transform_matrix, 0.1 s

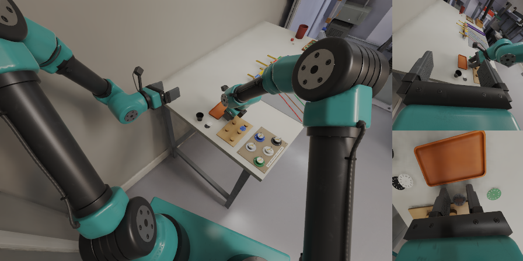R 630 91 21, 15 30 -94, 93 -35 4, 36. L 501 335 206, 91 -38 -16, -33 -91 26, 94. Camera 37 27 691, 54 22 -81, 38 -93 0
right matrix: 0.323 0.935 0.150 0.630 0.887 -0.354 0.297 0.091 0.330 0.037 -0.943 0.021; gripper: 0.036
left matrix: 0.248 -0.331 0.910 0.501 0.186 -0.906 -0.380 0.335 0.951 0.264 -0.163 0.206; gripper: 0.094

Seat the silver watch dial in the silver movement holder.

right matrix: 0.322 0.935 0.151 0.630 0.887 -0.354 0.296 0.091 0.330 0.038 -0.943 0.018
left matrix: 0.248 -0.331 0.910 0.502 0.186 -0.906 -0.380 0.335 0.951 0.264 -0.163 0.206
